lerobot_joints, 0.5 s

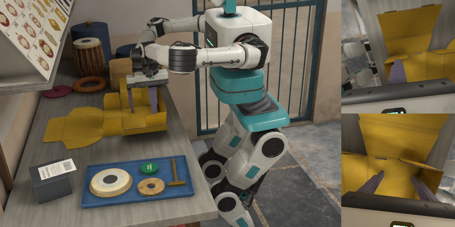R joints 83 30 -95 100 -97 83 -19, 439 -104 15, 0 0 -100, -100 0 0, 96. L joints 103 28 -103 108 -82 80 -12, 406 86 96, 0 0 -100, 100 0 0, 0. Torso joints 301. Base. Camera 502 1495 803, -10 -88 -46, -99 15 -6
{"right_j1.pos": 83.5, "right_j2.pos": 30.1, "right_j3.pos": -95.1, "right_j4.pos": 100.5, "right_j5.pos": -97.0, "right_j6.pos": 82.9, "right_j7.pos": -19.0, "right_grip.pos": 75, "left_j1.pos": 102.5, "left_j2.pos": 28.5, "left_j3.pos": -102.9, "left_j4.pos": 108.3, "left_j5.pos": -81.6, "left_j6.pos": 80.1, "left_j7.pos": -12.2, "left_grip.pos": 0, "t1.pos": 300.8, "forward.pos": 0.0, "left.pos": 0.0, "turn_left.pos": 0.0}

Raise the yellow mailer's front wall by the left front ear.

{"right_j1.pos": 82.1, "right_j2.pos": 30.0, "right_j3.pos": -96.0, "right_j4.pos": 99.7, "right_j5.pos": -98.0, "right_j6.pos": 81.4, "right_j7.pos": -19.6, "right_grip.pos": 75, "left_j1.pos": 101.6, "left_j2.pos": 22.6, "left_j3.pos": -101.0, "left_j4.pos": 86.3, "left_j5.pos": -81.4, "left_j6.pos": 82.8, "left_j7.pos": -27.6, "left_grip.pos": 0, "t1.pos": 299.6, "forward.pos": 0.0, "left.pos": 0.0, "turn_left.pos": 0.0}
